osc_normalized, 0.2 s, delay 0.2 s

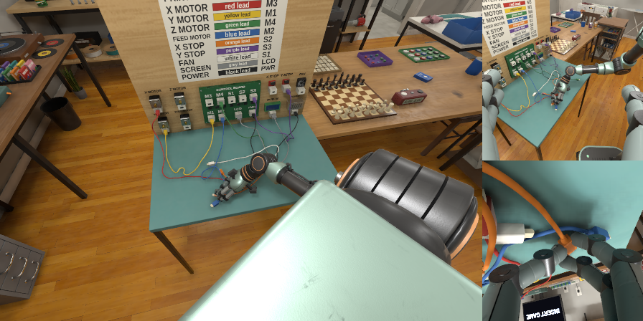R 471 -276 21, 44 53 -73, -61 77 19, 0, tips 0 -4 141, 12 17 148, -12 2 142. L 430 128 554, 0 -96 -29, -100 0 0, 126, tips 0 75 145, 12 -74 147, -12 -74 147. Base. Camera 108 -52 746, 45 -42 -78, -68 -73 0

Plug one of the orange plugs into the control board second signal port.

[-0.011, -0.110, 0.195, 0.020, 0.171, 0.021, 1.00, 0.000, 0.000, 0.000, 0.000, 0.000, 0.000, 0.000, 0.000, 0.000, 0.000, 0.000, 0.000, 0.000, 0.000, 0.000, -1.00, 0.000, 0.000, 0.000, 0.000, 0.000, 0.000, 0.000, 0.000, 0.000, 0.000, 0.000, 0.000]
